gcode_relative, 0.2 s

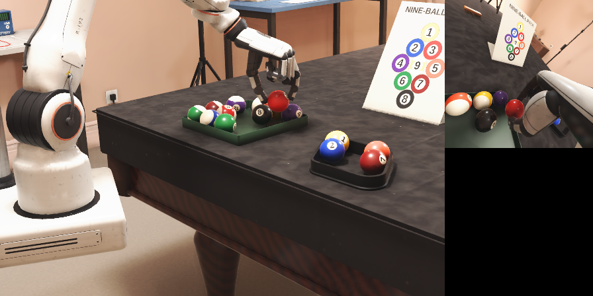R 637 321 99, 10 -3 -99, 95 -29 10, 28, tips 21 32 176, 21 102 177, 9 62 93, -14 58 84, -30 58 76. Camera 96 -1301 534, 22 92 -32, 97 -25 -5

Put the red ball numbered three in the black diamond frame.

G91 G1 X11.1 Y-34.1 Z21.4 A0.0 B0.4 C7.7 S13.5
M100 (middle) 0.0 1.0 -3.0
M100 (ring) 0.5 0.6 -3.0
M100 (little) -0.6 1.0 -2.4
